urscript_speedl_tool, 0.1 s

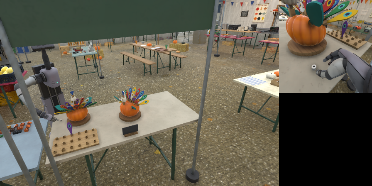R -868 892 1339, 42 74 52, 78 0 -63, 19, tips 13 17 105, 13 61 105, 5 37 63, -8 34 55. Base. Camera 936, -2 43 90, 100 5 0

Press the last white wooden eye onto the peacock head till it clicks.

speedl(in_tool([0.002, -0.009, 0.057, 0.03, -0.07, 0.02]), a=5)
rq_move(203)
set_thumb([0.002, 0.027, 0.001])
set_index([0.001, -0.020, 0.000])
set_middle([0.000, 0.000, 0.000])
set_ring([0.000, 0.000, 0.000])
set_base([0.000, 0.000, 0.00])
